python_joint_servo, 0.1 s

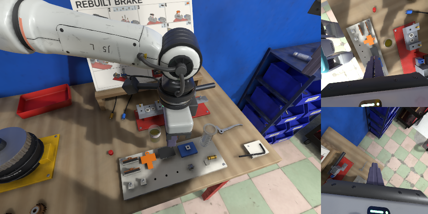R joints 132 58 -106 104 -80 104 -93, 448 -347 285, 18 -18 -97, -71 -70 0, 0. L joints 106 8 -100 103 -77 79 7, 361 -30 107, 0 0 -100, 100 9 0, 3. Torso joints 334. Base. Head 0 48. Camera 149 0 481, 67 0 -74, 0 -100 0
right.servo_j([2.296, 1.020, -1.846, 1.819, -1.392, 1.815, -1.615])
right.gripper.move(0.000)
left.servo_j([1.842, 0.148, -1.752, 1.793, -1.337, 1.375, 0.114])
left.gripper.move(0.003)
torso.move(0.334)
base.move(0.000, 0.000, 0.000)
head.move(0.000, 0.836)

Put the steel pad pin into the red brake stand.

left.servo_j([1.846, 0.194, -1.749, 1.655, -1.312, 1.434, -0.005])
left.gripper.move(0.000)
head.move(-0.001, 0.836)
